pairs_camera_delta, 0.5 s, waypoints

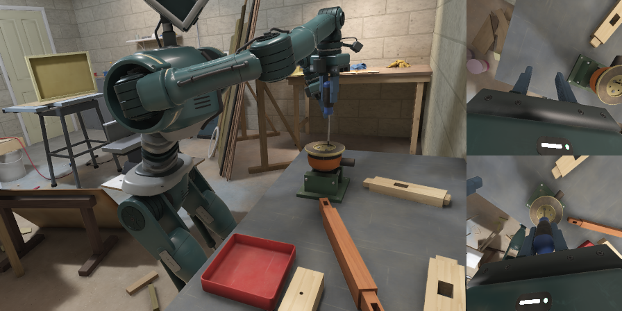R 280 -169 892, 10 93 35, 43 28 -86, 28. L 339 -155 1107, 39 89 23, -31 36 -88, 46. Base. Camera 1227, -10 -93 -34

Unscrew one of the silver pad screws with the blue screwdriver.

R: position x=+1 y=-3 z=-2 rotation rx=+5.6 ry=+54.3 rz=+20.1 grip=-27 | L: position x=+0 y=+0 z=+0 | base forward=+0 left=+0 turn_left=+0.0
